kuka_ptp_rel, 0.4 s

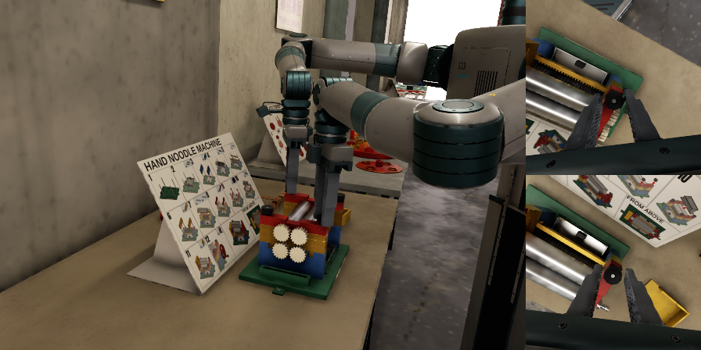R joints 95 31 -107 115 -92 75 -90, 526 -114 158, 0 0 -100, -11 -99 0, 36. L joints 76 31 -82 119 -101 96 91, 502 101 157, 0 0 -100, -9 100 0, 36. Torso joints 762. Base. Camera 778 923 483, -16 -95 -27, -99 15 5

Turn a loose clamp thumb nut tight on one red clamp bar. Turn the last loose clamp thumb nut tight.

R: PTP_REL {A1 -0.04, A2 0.06, A3 0.07, A4 -0.02, A5 0.06, A6 -0.01, A7 1.14}
R: GRIP(5.0)
L: PTP_REL {A1 0.01, A2 -0.08, A3 0.03, A4 -0.13, A5 0.07, A6 0.00, A7 0.15}
L: GRIP(4.7)
